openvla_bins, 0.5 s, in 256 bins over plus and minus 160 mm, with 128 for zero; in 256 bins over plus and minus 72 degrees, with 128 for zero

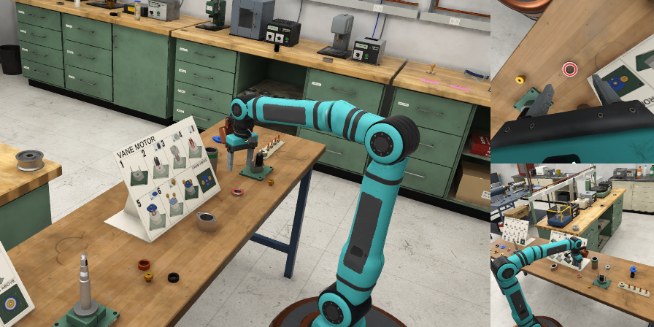R -21 6 1797, -10 89 44, -80 19 -56, 74. Camera 924, 11 -89 -44

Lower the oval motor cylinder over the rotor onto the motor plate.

90 173 50 130 113 121 172
